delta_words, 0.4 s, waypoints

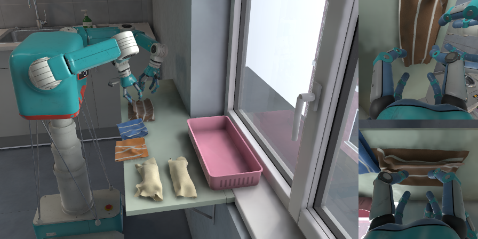R -235 682 1541, 28 96 4, 55 -19 82, 56, tips 0 -35 123, 34 0 123, 0 34 123, -35 0 123. L -178 664 1610, -34 94 -8, -43 -23 -87, 63, tips 0 39 123, 38 0 123, 0 -38 123, -38 0 123. Base. Camera 768, 0 47 88, 100 1 0

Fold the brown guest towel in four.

R left 4 down 7 away 1 cw 1 tipright 2 open 1t500500500i501500500m500500500r500500500 L right 2 down 4 near 5 tipnear 2 cw 7 tipleft 1 close 1t500500500i500500500m500500500r499500500 B500500500
